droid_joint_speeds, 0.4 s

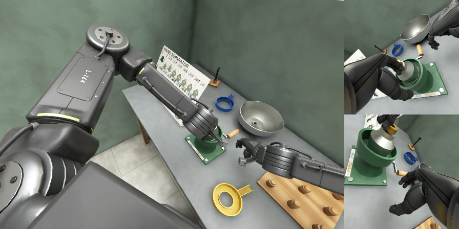R joints 85 45 -115 122 31 -54 79, 458 -102 881, 0 0 -100, 93 37 0, 52, tips 12 6 105, 20 71 105, 5 72 105, -9 34 55, -18 33 50. L joints 101 29 -119 127 43 -70 105, 442 46 948, 0 0 -100, -99 14 0, 47, tips 13 -8 104, 20 -71 105, 6 -65 104, -8 -34 56, -18 -32 50. Torso joints 750. Base. Head 28 50. Camera 121 34 1415, 56 30 -77, 47 -88 0

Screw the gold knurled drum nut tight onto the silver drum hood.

[0.00, 0.00, 0.00, -0.01, 0.00, 0.01, -0.01, 0.34, 0.000, 0.000, 0.000, 0.000, 0.000, 0.000, 0.000, 0.000, 0.000, 0.000, 0.000, 0.000, 0.000, 0.000, 0.000, 0.00, 0.10, -0.01, -0.19, 0.05, 0.19, -0.23, 0.39, 0.000, 0.000, 0.000, 0.000, 0.000, 0.000, 0.000, -0.013, 0.002, 0.000, 0.000, 0.000, 0.000, 0.000, 0.000, 0.000, -0.001, 0.000, 0.002, 0.00, 0.00]
